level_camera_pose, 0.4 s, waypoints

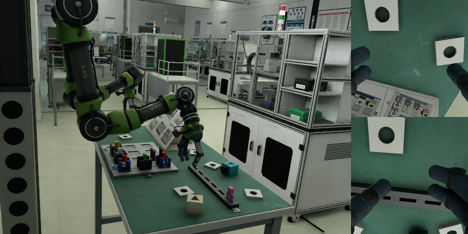R 84 425 1048, -1 100 2, -58 -2 81, 41, tips 0 -29 145, 12 29 147, -12 28 147. L -244 401 1653, 0 100 0, -53 0 85, 85, tips 0 51 146, 12 -51 146, -12 -51 147. Base. Camera 530, 2 24 97, 100 -7 0
R521606512499600502442498581041t500500500i500500500m500500500 L439600663500600500447500585085t500500500i500500500m500500500 B500500500

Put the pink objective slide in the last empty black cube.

R556608486499600500498500600042t500499500 Li500501501m500501500
